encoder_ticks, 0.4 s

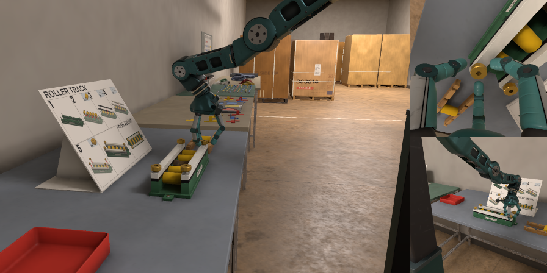R joints 15 47 30 -15 -112 -23, 523 -147 78, 4 -2 -100, 99 12 4, 44, tips 0 -30 152, 26 15 152, -27 15 152. Torso joints 827. Base. Camera 328 916 349, 17 -96 -23, -98 -18 0
2217,2585,2385,1875,779,1791,44,0,-30,152,26,15,152,-27,15,152,827,0,0,2048

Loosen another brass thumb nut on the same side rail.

2237,2601,2354,1954,775,1906,44,0,-30,152,25,14,152,-27,16,152,827,0,0,2048
